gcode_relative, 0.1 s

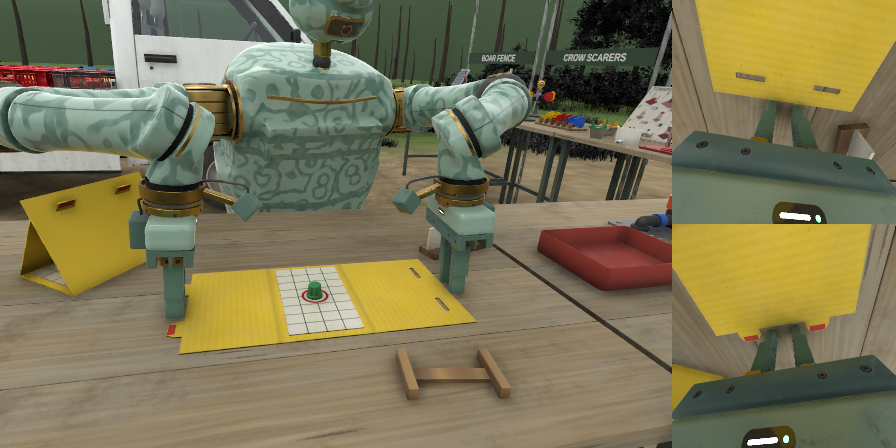R 508 -369 13, -2 -7 -100, 97 -23 0, 22. L 613 -8 13, 2 7 -100, -94 34 1, 22. Base. Camera 985 -426 294, -80 48 -36, 49 87 5

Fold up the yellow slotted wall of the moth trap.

T1 G91 G1 X0.4 Y-0.4 Z1.0 A0.2 B-0.6 C0.1 S21.9
T2 G91 G1 X0.4 Y-0.1 Z1.0 A-0.2 B-0.5 C-0.2 S21.8
